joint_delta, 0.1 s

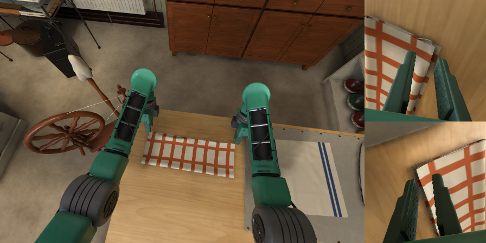R joints -4 17 35 36 60 -146 -27, 474 -193 891, -41 0 -91, -91 -1 41, 20. L joints -5 19 28 43 64 -150 -23, 474 189 892, -41 0 -91, 91 0 -41, 26. Torso joints 405. Base. Camera 256 8 1602, 36 5 -93, 15 -99 0

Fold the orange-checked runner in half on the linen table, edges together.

R517363586632490501480522 L515370574636488500488516 B500500500
